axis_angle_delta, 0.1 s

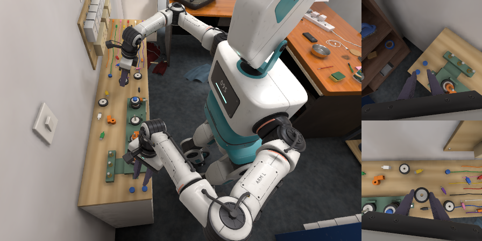R 487 -351 915, 25 -9 -96, -30 -95 1, 49. L 473 167 897, 23 20 -95, 66 -75 0, 34. Base. Camera 460 404 1617, -23 -53 -82, -96 26 10

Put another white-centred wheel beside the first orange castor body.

right position: -0.2 5.1 0.6; rotation: 0.17 0.11 0.98 2.1; gripper: 3.9
left position: -0.3 1.6 -1.4; rotation: -0.30 0.44 -0.85 4.4
base: 0.0 0.0 0.0
